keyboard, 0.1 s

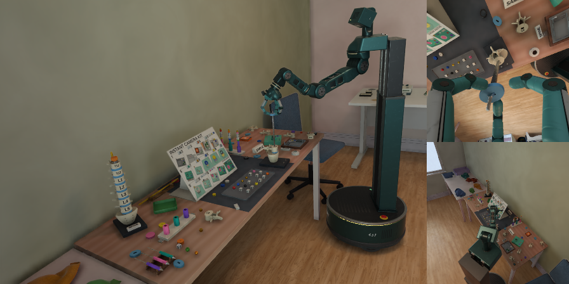R 296 527 1850, -5 100 -5, 100 5 1, 41, tips 0 -28 137, 26 15 139, -24 14 137. Base. Camera 841, -4 33 94, 99 12 0

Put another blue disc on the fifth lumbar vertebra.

> f5 k3 j1 x16
